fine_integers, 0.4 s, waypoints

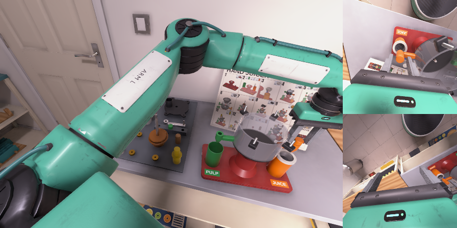R 360 -390 380, 0 0 -100, 0 100 0, 110. L 612 -85 197, 0 0 -100, -43 90 0, 39. Base. Head 36 40. Camera 123 48 566, 62 45 -64, 59 -81 0
36047,-38969,38049,19,-31395,-41,11000,61183,-8499,19652,6994,-30617,-4,3902,0,0,0,6304,6978

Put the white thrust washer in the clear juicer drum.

36060,-38979,38042,19,-31390,-27,11000,61134,-8504,20798,6994,-30627,4,4957,0,-5,0,6287,6985
